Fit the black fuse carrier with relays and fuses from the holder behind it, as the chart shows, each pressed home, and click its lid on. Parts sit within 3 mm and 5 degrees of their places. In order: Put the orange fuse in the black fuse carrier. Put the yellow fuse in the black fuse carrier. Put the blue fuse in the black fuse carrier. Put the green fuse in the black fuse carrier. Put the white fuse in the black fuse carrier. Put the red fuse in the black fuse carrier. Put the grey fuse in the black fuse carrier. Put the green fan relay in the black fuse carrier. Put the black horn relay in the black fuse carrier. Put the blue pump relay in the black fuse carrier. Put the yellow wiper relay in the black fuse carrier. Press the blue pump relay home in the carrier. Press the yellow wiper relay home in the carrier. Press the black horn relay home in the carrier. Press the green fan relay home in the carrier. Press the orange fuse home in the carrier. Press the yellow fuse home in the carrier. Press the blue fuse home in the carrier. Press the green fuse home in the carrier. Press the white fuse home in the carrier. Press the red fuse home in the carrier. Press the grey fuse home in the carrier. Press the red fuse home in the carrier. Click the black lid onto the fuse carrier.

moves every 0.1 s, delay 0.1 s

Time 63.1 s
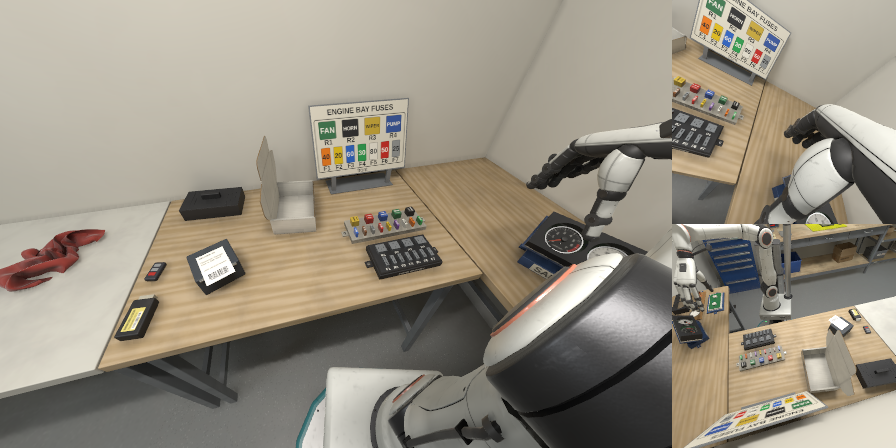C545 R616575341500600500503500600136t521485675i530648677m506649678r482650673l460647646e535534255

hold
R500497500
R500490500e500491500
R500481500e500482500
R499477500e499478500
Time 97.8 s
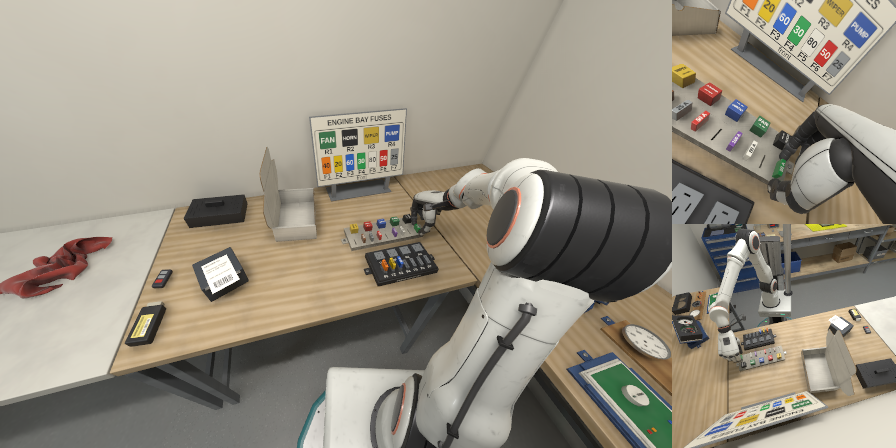C545 R576650401500600500478500598017t521540676i521594678m509562605r486557594l470556584e551540285

Rt500503500
Rt500503500i500501500
Rt500503500
Rt500503500
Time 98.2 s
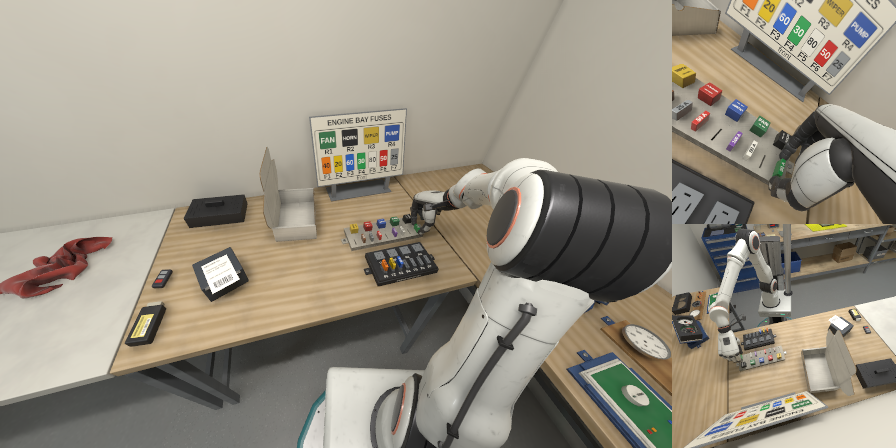C545 R576650401500600500478500598014t522544676i522596678m509562606r486557594l470556584e551540285

Rt500503500
Rt500503500i500501500
Rt500503500
Rt500503500
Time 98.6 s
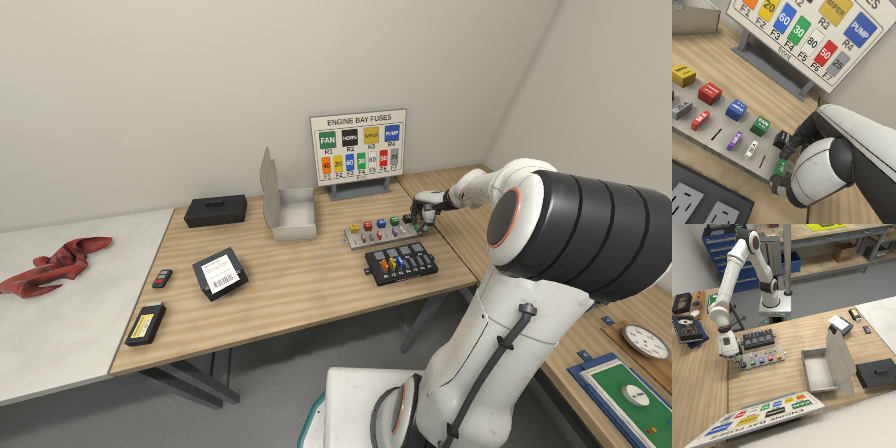C545 R576650401500600500478500598011t522547676i522597678m509562606r486557594l470556584e551540285

Rt500503500i500501500
Rt501507497i501491498m500500498r500500498l500500499
Rt501517494i502480495m500499495r500500496l501500496
Rt502525490i503472491r500500496
Ri503474492m500500495r500500496l501501496
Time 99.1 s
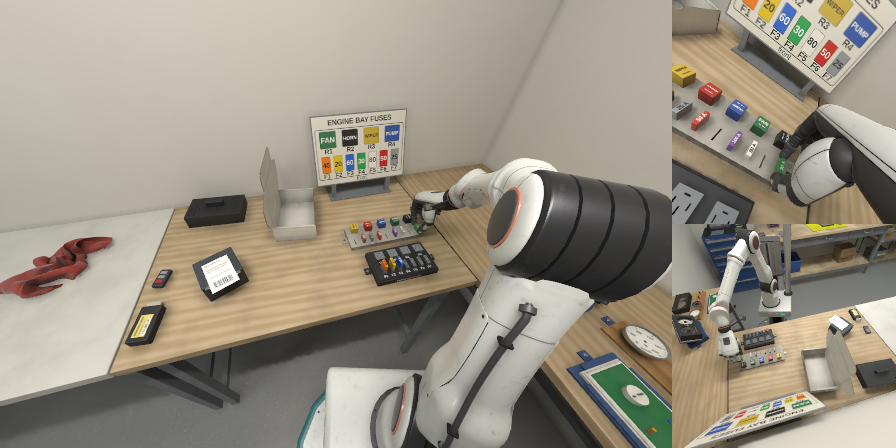C545 R576650401500600500478500598007t522550676i522595677m509561602r486557591l470556582e551540285

Rm500500495r500500496l501501496
Rr500501496
Rm500500496r500501496l501501497
Rm500500496r500501496l500501497
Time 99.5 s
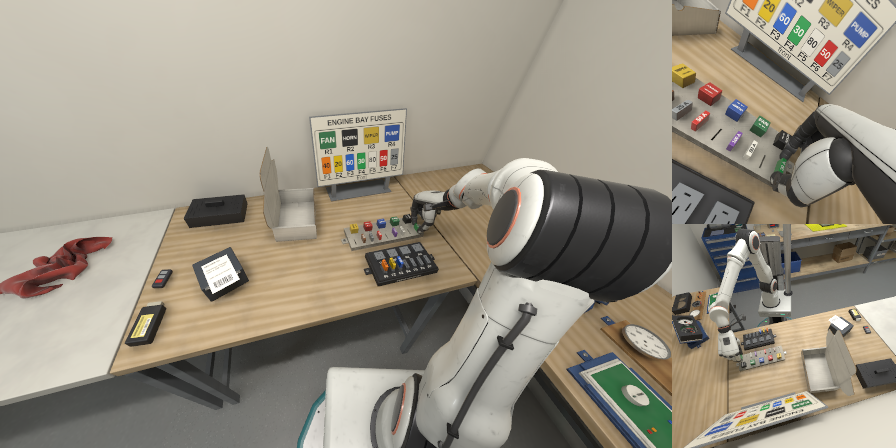C545 R576650401500600500478500598006t522551675i521595677m509561597r486557586l470557578e551540285

R500498499
R500492499m500500496r500501496l500501497
R500485499
R500476499m500501497r499502498l500501498
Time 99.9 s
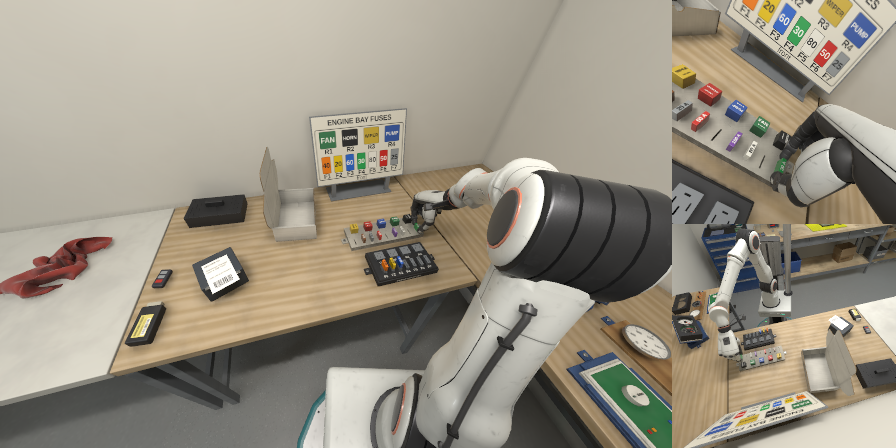C545 R576648401500600500478500598006t522551675i521595677m510561592r486558582l470558574e550539283

R499469498
R496461492m500502498r499502499l500501499
R491462481500500500500
R485474468
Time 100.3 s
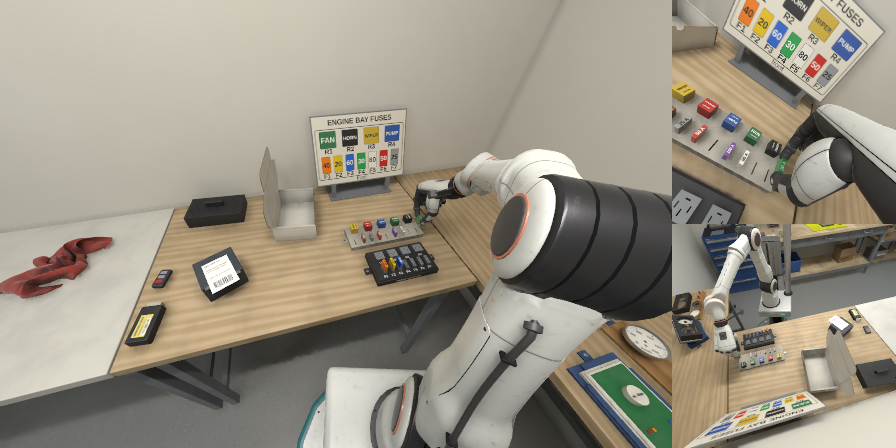C545 R574635399500600500478500598007t522551675i521595677m510563589r486560580l469559573e547536275

R479489456
R476498451
R476500451
R476501450
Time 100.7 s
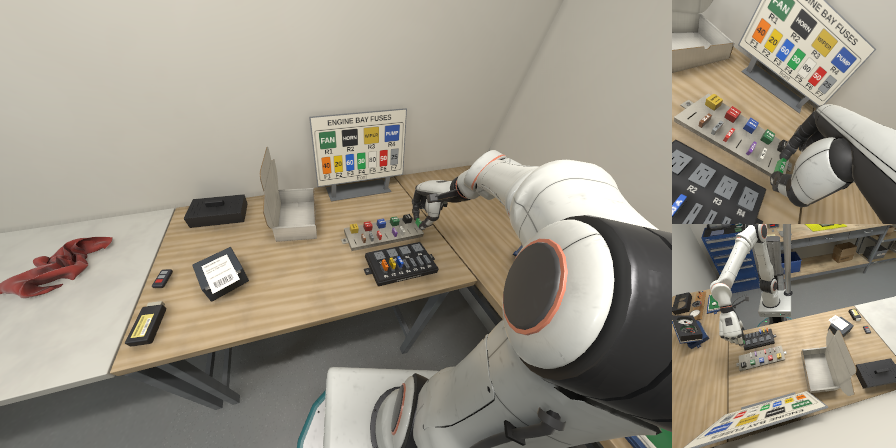C545 R566630380500600501479499598007t522551675i521595677m510564589r486560580l469560572e537534255

R477502452498499500500
R479510456
R483519465
R490523480
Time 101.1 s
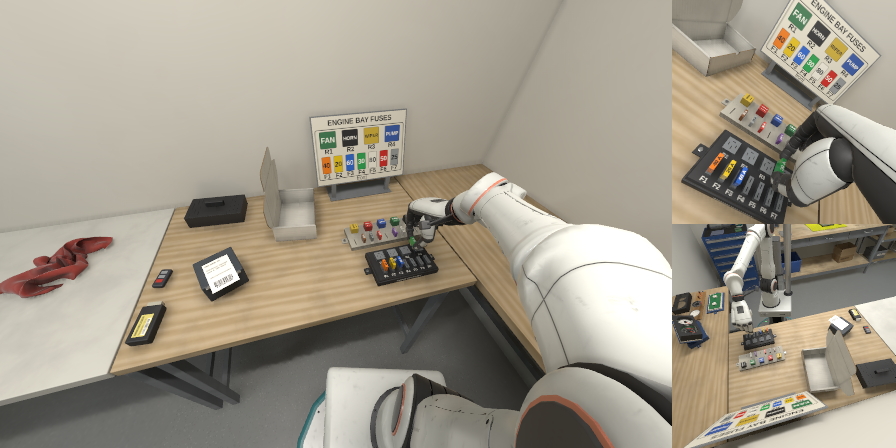C545 R557632361501600501478499598007t522551675i521595677m510564589r486560580l469560572e530537237

R496521493499499501500t501524491r500501499
R500513499
hold
hold
